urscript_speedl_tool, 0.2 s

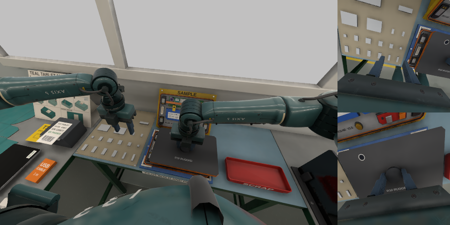R 67 448 275, 2 99 10, 98 0 -20, 42. L -173 382 306, 0 100 0, 98 0 -21, 50. Base. Head 12 43. Camera 1266, 0 69 73, 100 0 0

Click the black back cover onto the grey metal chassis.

speedl(in_tool([0.001, -0.093, 0.025, 0.00, 0.00, 0.00]), a=5) # right
rq_move(175) # right
speedl(in_tool([0.000, 0.000, 0.000, 0.00, 0.00, 0.00]), a=5) # left
rq_move(139) # left
set_base([0.000, 0.000, 0.00])
set_head([0.00, 0.00])
